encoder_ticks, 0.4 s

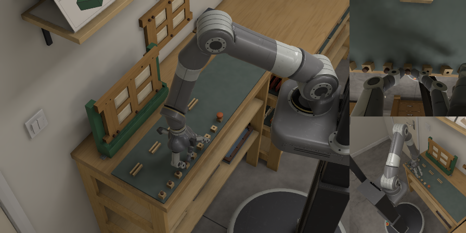R joints -22 52 -8 114 20 27 90, 470 133 45, -13 4 -99, -27 -96 0, 14, tips 0 -19 176, 30 125 157, 0 18 179, -30 124 157. Torso joints 953. Base. Camera 113 1133 1505, 24 -62 -75, -95 -31 -5
1798,2635,1962,3347,2277,2358,3071,14,0,-19,176,30,125,157,0,18,179,-30,124,157,953,0,0,2048

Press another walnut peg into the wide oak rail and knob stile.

1799,2636,1963,3347,2277,2357,3071,0,0,-15,174,30,117,164,0,9,175,-30,118,162,953,0,0,2048
